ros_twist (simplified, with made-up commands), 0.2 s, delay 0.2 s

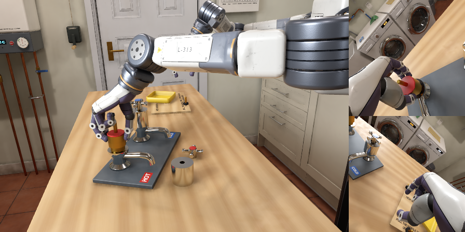R 543 5 172, 0 0 -100, 93 36 0, 25, tips 15 19 124, 15 75 126, 7 44 74, -10 40 66, -21 40 59. L 631 395 98, -1 -1 -100, -99 -10 1, 35, tips 14 -20 124, 25 -70 125, 6 -70 125, -10 -41 58, -21 -40 53. Base. Camera 335 944 368, 24 -91 -35, -97 -24 -4

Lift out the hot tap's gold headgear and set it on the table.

right_twist: {linear: {x: 0.000, y: 0.000, z: 0.000}, angular: {x: 0.00, y: 0.00, z: 0.00}}
right_gripper: {position: 0.025}
right_thumb: {thumb_x: 0.000, thumb_y: 0.000, thumb_z: 0.000}
right_index: {index_x: 0.000, index_y: 0.000, index_z: 0.000}
right_middle: {middle_x: 0.000, middle_y: 0.000, middle_z: 0.000}
right_ring: {ring_x: 0.000, ring_y: 0.000, ring_z: 0.000}
right_little: {little_x: 0.000, little_y: 0.000, little_z: 0.000}
left_twist: {linear: {x: 0.000, y: 0.000, z: 0.000}, angular: {x: -0.04, y: -0.01, z: 2.16}}
left_gripper: {position: 0.020}
left_thumb: {thumb_x: 0.000, thumb_y: 0.000, thumb_z: 0.000}
left_index: {index_x: 0.000, index_y: 0.000, index_z: 0.000}
left_middle: {middle_x: 0.000, middle_y: 0.000, middle_z: 0.000}
left_ring: {ring_x: 0.000, ring_y: 0.000, ring_z: 0.000}
left_little: {little_x: 0.000, little_y: 0.000, little_z: 0.000}
cmd_vel: {linear: {x: 0.000, y: 0.000}, angular: {z: 0.00}}
